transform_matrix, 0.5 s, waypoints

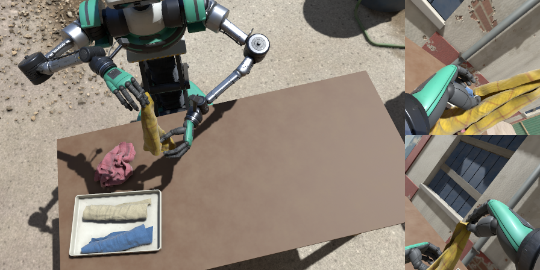R 546 -14 1283, 58 40 -71, 58 41 71, 0, tips 17 39 125, 25 52 126, 9 50 127, -13 47 122, -27 49 109. L 606 7 1058, 28 -96 0, -96 -28 1, 36, tips 15 -21 125, 21 -72 125, 4 -72 125, -13 -73 121, -28 -75 109. Base. Camera 1097 151 2154, -42 0 -91, 15 99 -7
right matrix: -0.575 0.577 0.580 0.546 0.818 0.411 0.402 -0.014 -0.007 0.706 -0.708 1.283; gripper: 0.000; thumb: 0.017 0.039 0.125; index: 0.025 0.052 0.126; middle: 0.009 0.050 0.127; ring: -0.013 0.047 0.122; little: -0.027 0.049 0.109
left matrix: 0.006 -0.961 0.276 0.606 0.005 -0.276 -0.961 0.007 1.000 0.007 0.003 1.058; gripper: 0.036; thumb: 0.015 -0.021 0.125; index: 0.021 -0.072 0.125; middle: 0.004 -0.072 0.125; ring: -0.013 -0.073 0.121; little: -0.028 -0.075 0.109
base: 0.000 0.000 0.000

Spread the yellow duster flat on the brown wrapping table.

right matrix: -0.381 0.648 0.660 0.556 0.925 0.274 0.265 -0.011 -0.009 0.711 -0.703 1.283; thumb: 0.018 0.072 0.110; index: 0.019 0.036 0.118; middle: 0.005 0.039 0.121; little: -0.028 0.049 0.109
left thumb: 0.015 -0.022 0.124; index: 0.021 -0.073 0.126; ring: -0.013 -0.073 0.122
